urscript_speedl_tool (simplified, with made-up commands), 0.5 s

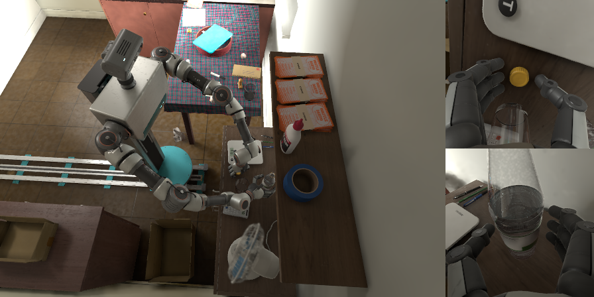R 273 1279 402, 73 37 58, 62 1 -79, 82, tips 0 -49 145, 23 50 147, 0 50 147, -23 50 147. L 115 1352 493, 0 100 0, 97 0 24, 47, tips 0 33 144, 23 -32 147, 0 -32 147, -23 -32 147. Base. Camera 1370, 1 90 44, 100 -1 0

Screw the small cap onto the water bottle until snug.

right: speedl(in_tool([0.000, 0.001, 0.002, 0.00, 0.00, 0.00]), a=5)
right: rq_move(78)
right: set_thumb([0.000, 0.002, 0.001])
right: set_index([0.000, 0.001, 0.000])
right: set_middle([0.000, 0.001, 0.000])
right: set_ring([0.000, 0.001, 0.000])
left: speedl(in_tool([0.000, 0.000, 0.006, 0.00, 0.00, 0.00]), a=5)
left: rq_move(158)
left: set_thumb([0.000, 0.000, 0.000])
left: set_index([0.000, 0.000, 0.000])
left: set_middle([0.000, 0.000, 0.000])
left: set_ring([0.000, 0.000, 0.000])
set_base([0.000, 0.000, 0.000])
